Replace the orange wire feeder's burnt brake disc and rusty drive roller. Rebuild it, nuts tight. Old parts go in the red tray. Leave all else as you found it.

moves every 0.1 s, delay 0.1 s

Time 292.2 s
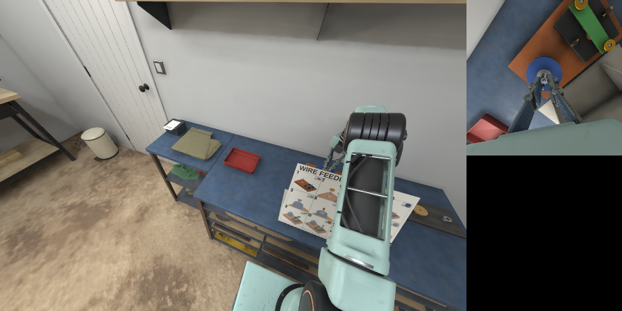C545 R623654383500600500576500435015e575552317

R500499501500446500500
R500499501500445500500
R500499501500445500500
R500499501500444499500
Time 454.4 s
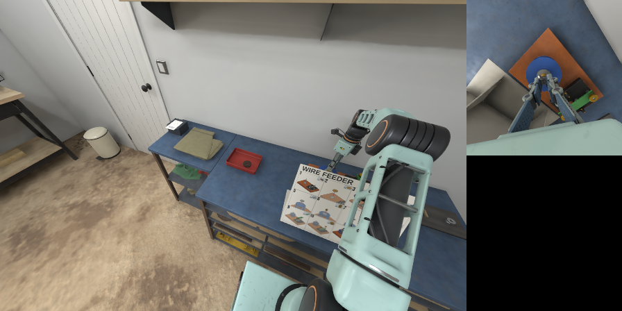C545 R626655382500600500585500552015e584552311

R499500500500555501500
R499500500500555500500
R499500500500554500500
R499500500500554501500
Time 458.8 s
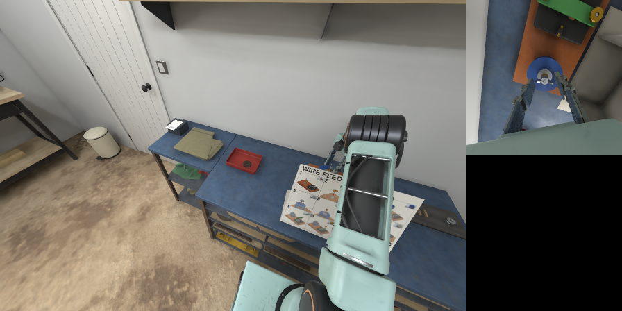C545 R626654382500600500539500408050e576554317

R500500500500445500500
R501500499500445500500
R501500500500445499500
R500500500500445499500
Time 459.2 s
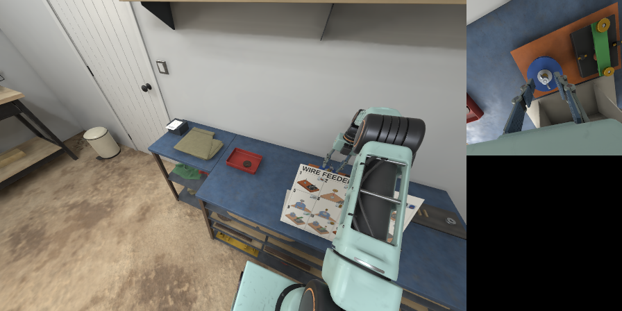C545 R626655382500600500595500467050e580553314

R499500500500445500500
R500500500500445500500
R501500500499445500500
R500500500499445500500
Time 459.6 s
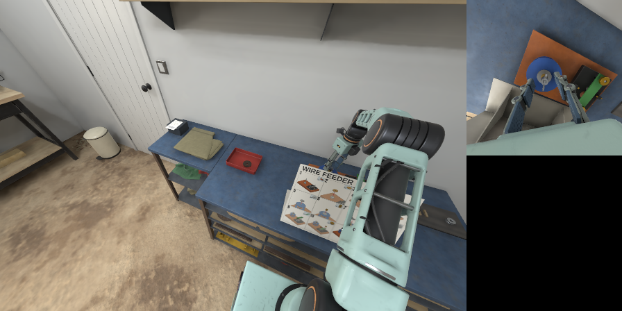C545 R626654382500600500587500549050e585553311

R500500500500445500500
R501500499501446500500
R500500500500446500500
R500500500500446499500
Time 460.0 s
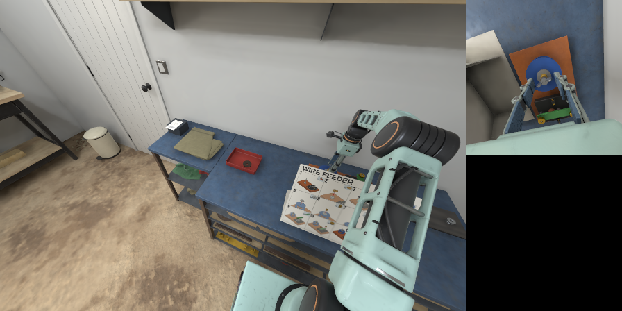C545 R626655382500600500532500595050e588553309

R500500500500445499500
R500500500500445500500e506502496
R500500500500446500500
R500500500500456500500
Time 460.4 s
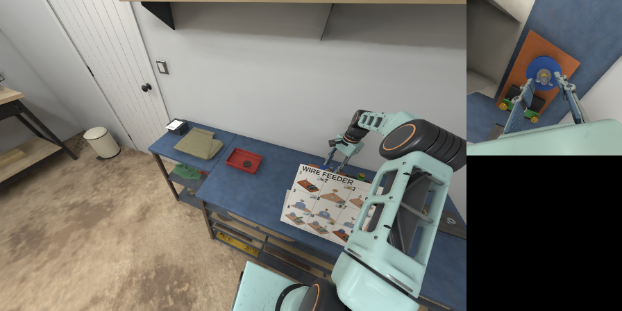C545 R626654382500600500452500588050e591554307

R500500499500468500500
R500501500500483500500
hold
hold
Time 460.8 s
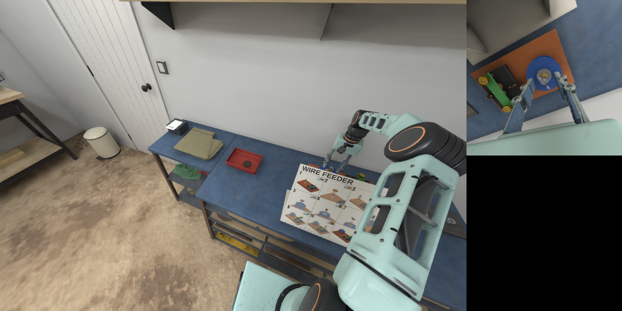C545 R626655382500600500416500554050e594554306

R500499500500500500500
hold
R500500500500500500460
R500500500500500500460
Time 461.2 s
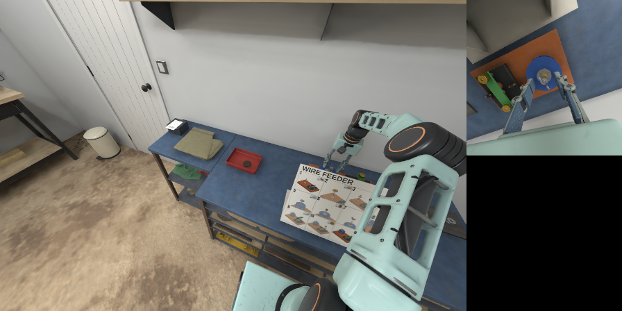C545 R626654382500600500416500554050e594554306

R500500500500500500460
R500500500500500500460
R500500500500500500469
hold
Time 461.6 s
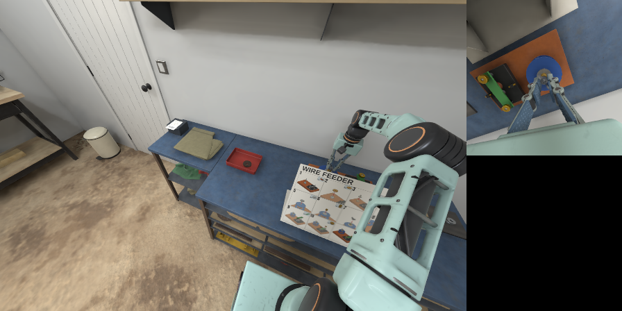C545 R626654382500600500416500554015e594554306

R500500500
hold
R500500500500502500500
R500500500500512500500
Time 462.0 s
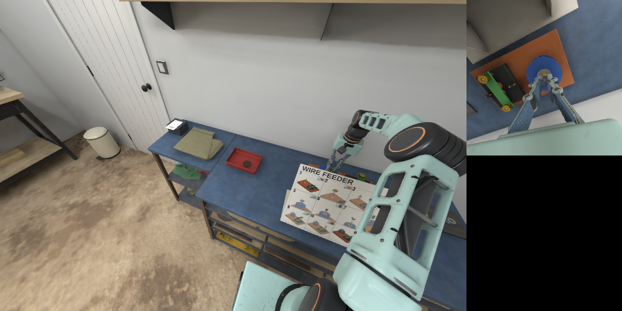C545 R626654382500600500416500554015e594554306

R500500500500525500500
R500500500500539500500
R499500500500549500500
R499500500500554500500
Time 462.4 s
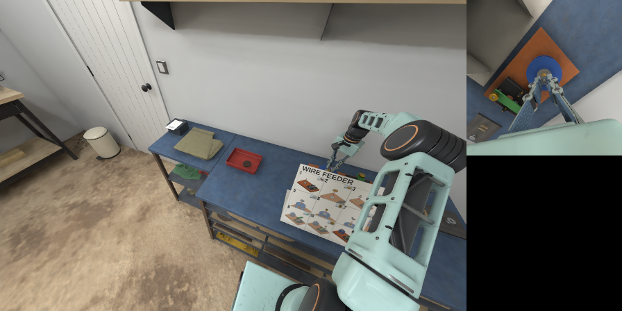C545 R626654382500600500458500591015e591553307

R499500500500554501500
R499500500501554501500
R499500500500554500500
R499500501500554500500
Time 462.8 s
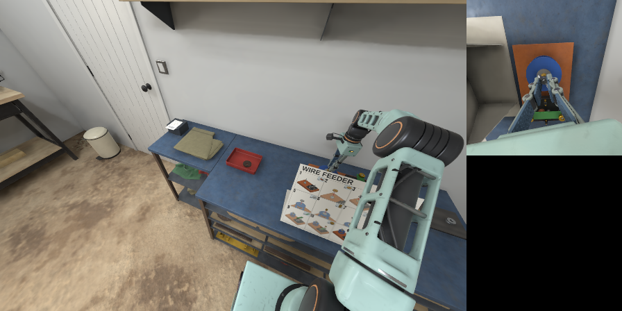C545 R626655382500600500529500596015e588553309

R499500501500554500500
R499500501500556500500
R499500501500555500500
R499500501500555501500
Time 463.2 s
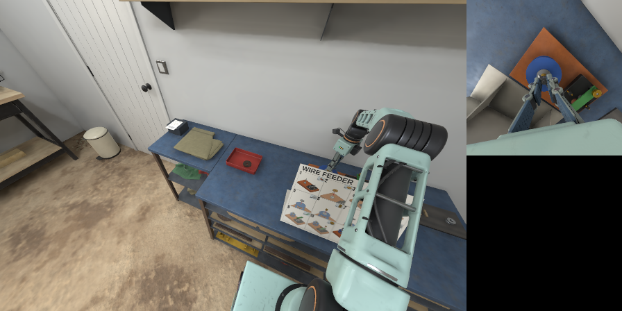C545 R626655382500600500590500543015e584552312

R499500501500555501500
R499500501500555500500
R499500501501556500500
R499501501501554500500
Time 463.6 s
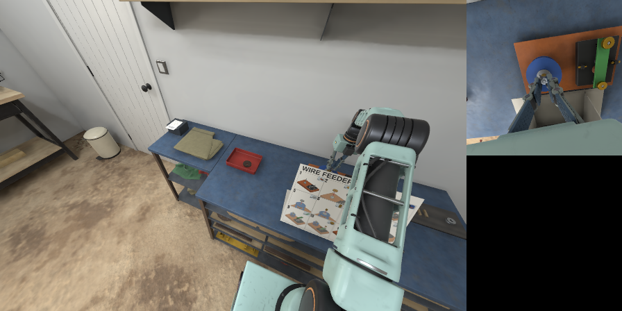C545 R626655382500600500588500453015e579553315

R499501501500555500500
R499501501500556501500
R499501501500556501500
R499501501500554500500
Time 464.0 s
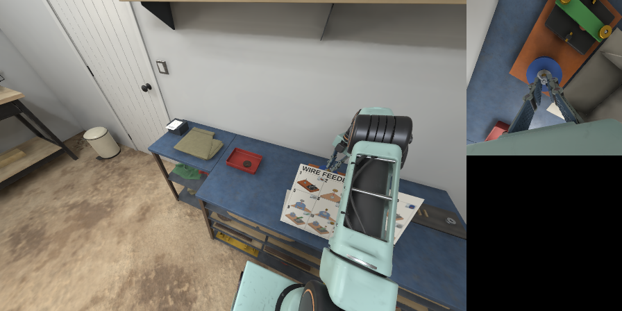C545 R626655382500600500533500406015e576554317

R499501501500554500500
R499501501501554500500e488504507
R499501501501554500500
R499501501500555500500
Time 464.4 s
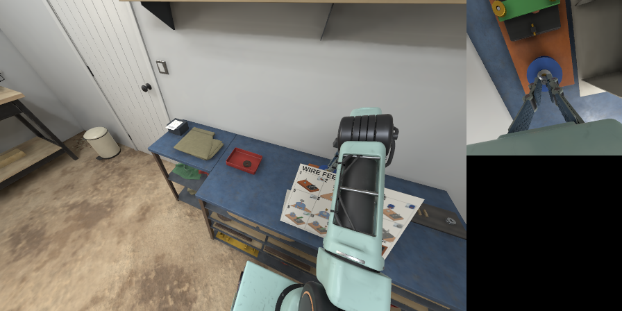C545 R626654382500600500453500412015e571555320

R498501501500555500500
R498501501500554500500
R498501500500554500500
R498501500500555500500
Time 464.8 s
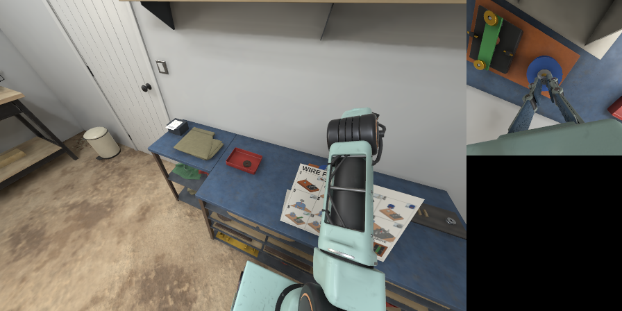C545 R626654382500600500401500486015e567558323

R498501500500553500500
R498501500500544500500
R498501500500531501500
R498501500500517501500
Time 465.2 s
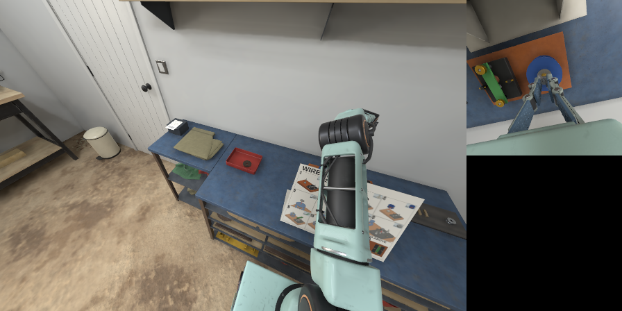C545 R626654382500600500413500550015e565560324

R498501500500506500500
hold
hold
R498501500500499501535
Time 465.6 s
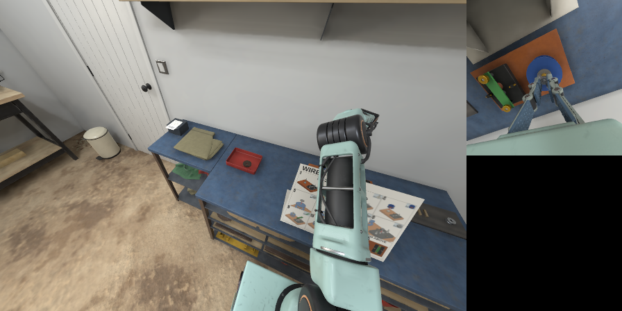C545 R626654382501600500416501555015e564560324

hold
hold
hold
hold
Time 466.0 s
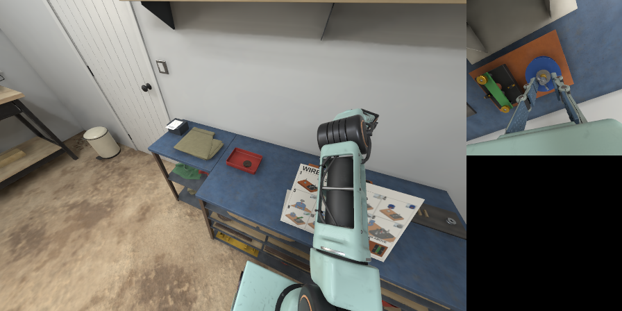C545 R626655382500600500416500554042e565560324

hold
R500500500500498500500
R500500500500488500500
R500500500500476500500
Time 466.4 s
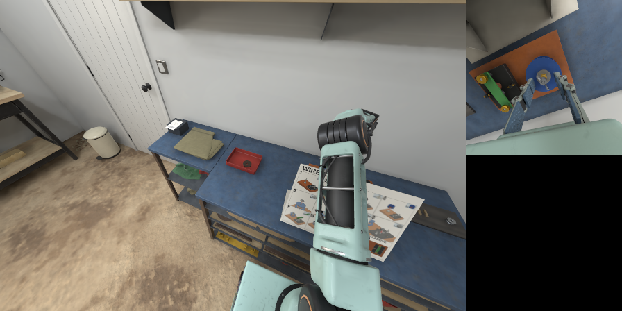C545 R626655382500600500414500551050e565560324

R500500500500462500500
R501500500500451499500
R501499500500446499500e504495497
R500499500500444500500
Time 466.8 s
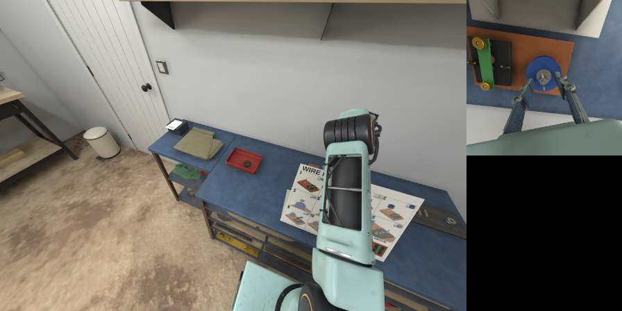C545 R626655382500600500402500480050e567558322

R500500500500446500500
R501500500500445500500
R500500500500445500500
R500500500500446500500
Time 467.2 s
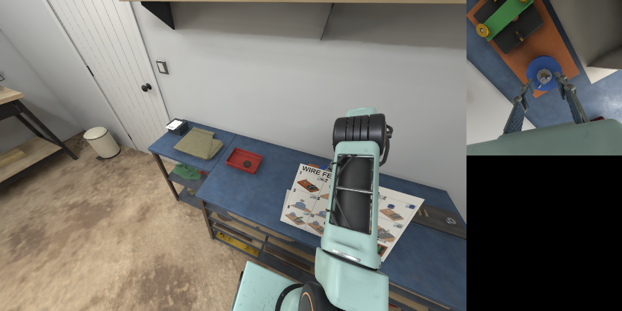C545 R626655382500600500449500414050e571556320

R500500500500445500500
R501499500500445500500
R500500500500446500500
R500500499500446500500
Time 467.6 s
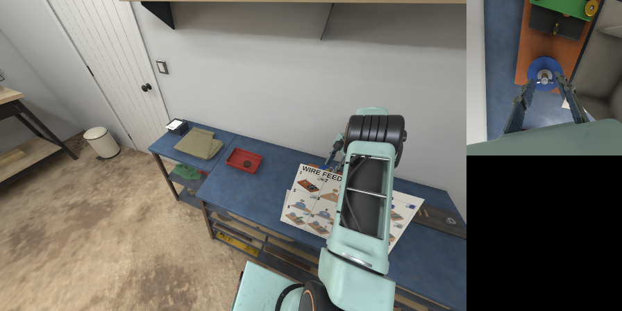C545 R626655382500600500529500404050e575554317

R500500499500445500500
R500500500500446499500
R500500500500445499500
R500500500499445500500
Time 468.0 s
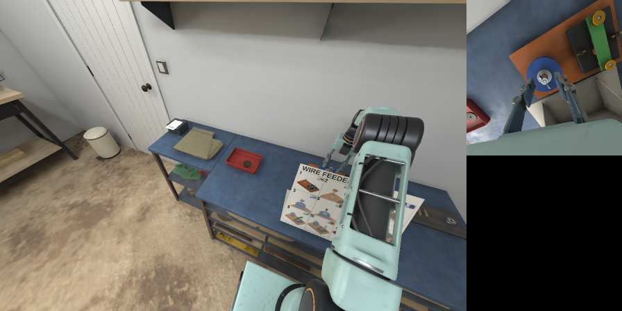C545 R626655382500600500591500458050e579552314

R501500500499445500500e508501497
R500500500500445500500
R500500500500446500500
R501500500500447500500
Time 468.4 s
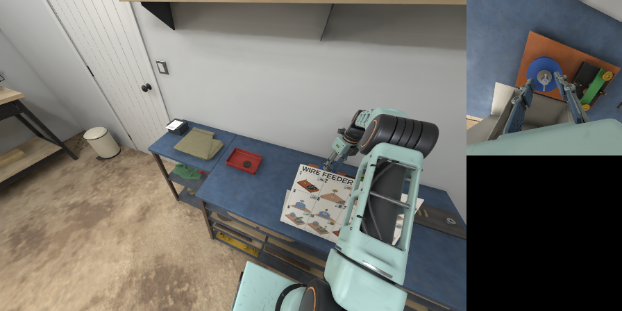C545 R626655382500600500596500529050e582553313

R500500500500445500500
R500500500500445500500
R500500500500446500500
R500500500500445499500
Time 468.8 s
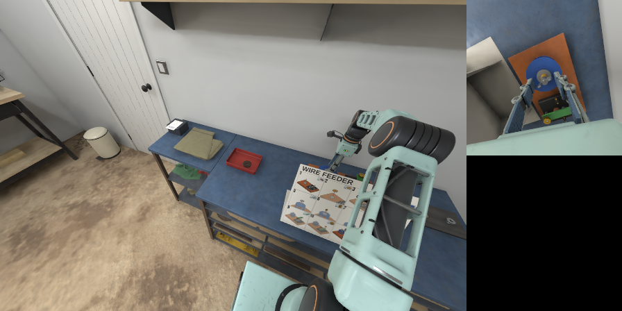C545 R626655382500600500532500595050e588553310

R500500500500446499500
R500500500500446500500
R501500500500446500500
R501500500500448500500
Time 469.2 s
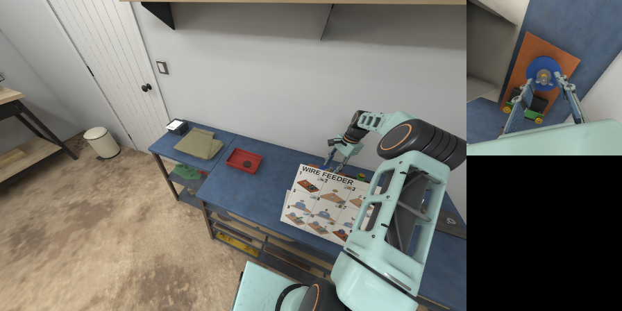C545 R626655382500600500452500588050e592554307

R499500500500457500500
R500500500500470500500
R500500500500483500500
R500500499500494500500
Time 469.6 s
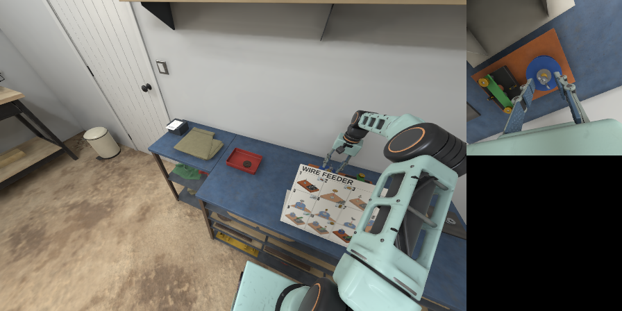C545 R626655382500600500416500554050e594555305

hold
R500500500
R500500500500501500460
R500500500500501500460
R500500501500500500460
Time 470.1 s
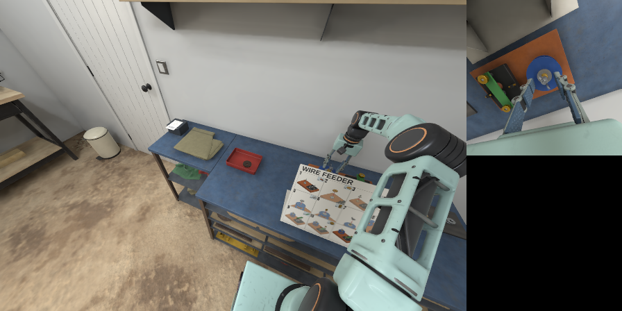C545 R626655382500600500416500554050e594555305

R500500501500500500460
R500500500500500500470
hold
hold
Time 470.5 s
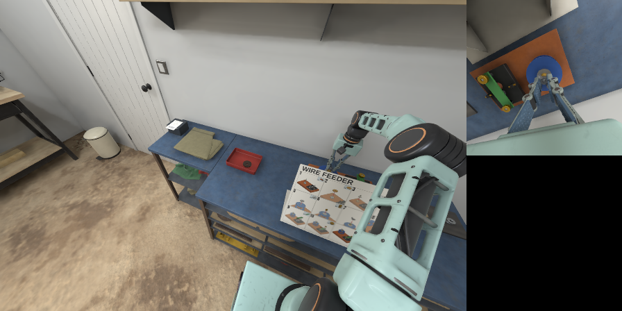C545 R626655382500600500416500554015e594555305

hold
R500500500500502500500
R500500500500512500500
R499500500500524500500
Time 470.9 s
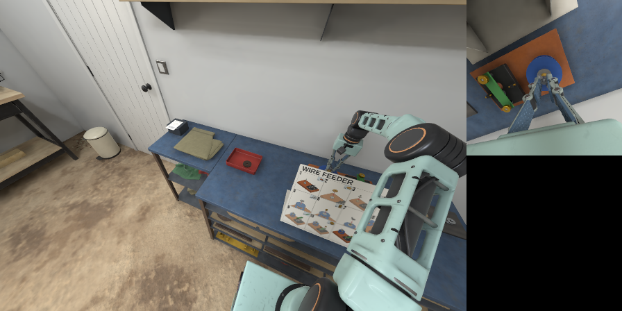C545 R626655382500600500418500557015e594555306

R499500500500539500500
R499500500500549501500
R499500500500553501500
R499500500500554500500
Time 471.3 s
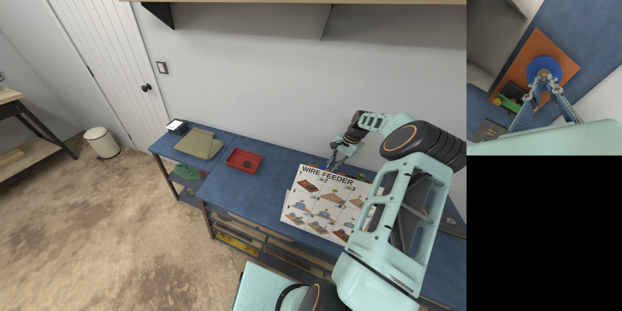C545 R626655382500600500458500591015e591554307

R499500500500555500500
R499500500500554500500
R499500501500555500500
R499500501501555500500
